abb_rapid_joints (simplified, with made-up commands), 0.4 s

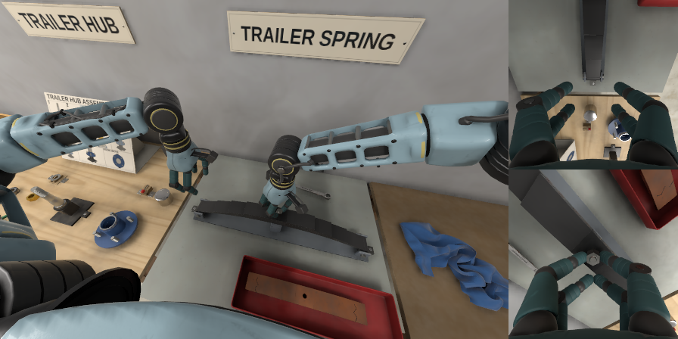R joints 115 8 -121 103 -69 59 125, 390 14 134, -1 0 -100, -74 68 1, 15, tips 18 -15 130, 19 15 132, -19 7 128, -19 -7 128. L joints 105 73 -99 127 96 -91 54, 379 260 211, 0 0 -100, -100 0 0, 56, tips 19 36 131, 19 -36 131, -19 -36 131, -19 36 131. Torso joints 710. Base. Camera 129 20 607, 63 15 -76, 23 -97 0
T_ROB_R: MoveAbsJ [114.8,8.0,-121.4,102.8,-68.7,59.4,124.6], v10, fine, tool0;
T_ROB_R: g_MoveTo 14.6;
T_ROB_R: Set_thumb [18.1,-15.4,130.3];
T_ROB_R: Set_index [18.6,15.4,131.6];
T_ROB_R: Set_middle [-18.6,7.4,128.3];
T_ROB_R: Set_ring [-18.6,-6.9,128.2];
T_ROB_L: MoveAbsJ [104.5,72.6,-98.7,127.3,96.4,-91.3,54.4], v10, fine, tool0;
T_ROB_L: g_MoveTo 55.8;
T_ROB_L: Set_thumb [18.6,36.1,130.7];
T_ROB_L: Set_index [18.6,-36.0,130.6];
T_ROB_L: Set_middle [-18.6,-36.0,130.8];
T_ROB_L: Set_ring [-18.6,35.9,131.0];
Set_torso [710.3];
Set_base [0.0,0.0,0.0];

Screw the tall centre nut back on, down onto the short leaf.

T_ROB_R: MoveAbsJ [110.8,9.9,-116.6,106.2,-74.9,63.3,68.2], v50, fine, tool0;
T_ROB_R: g_MoveTo 21.4;
T_ROB_R: Set_thumb [18.1,-17.6,129.3];
T_ROB_R: Set_index [18.6,19.2,130.3];
T_ROB_R: Set_middle [-18.6,12.7,128.1];
T_ROB_R: Set_ring [-18.6,-12.2,128.0];
T_ROB_L: MoveAbsJ [104.4,72.7,-98.8,127.3,96.3,-91.2,54.3], v10, fine, tool0;
T_ROB_L: g_MoveTo 56.8;
T_ROB_L: Set_thumb [18.6,37.0,130.7];
T_ROB_L: Set_index [18.6,-36.3,130.6];
T_ROB_L: Set_middle [-18.6,-36.3,130.8];
T_ROB_L: Set_ring [-18.6,36.0,131.0];
Set_torso [711.1];
